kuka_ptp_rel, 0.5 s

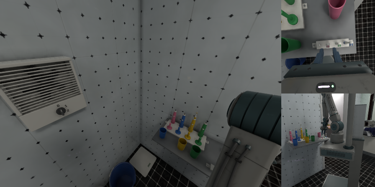R joints 18 19 -34 138 69 19 -85, 340 -287 93, 29 -17 -94, -49 -87 0, 30. Torso joints 516. Base. Camera 12 165 734, 87 13 -48, 15 -99 0

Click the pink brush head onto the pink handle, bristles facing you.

PTP_REL {A1 7.24, A2 9.09, A3 8.73, A4 -2.05, A5 25.81, A6 -1.08, A7 -24.22}
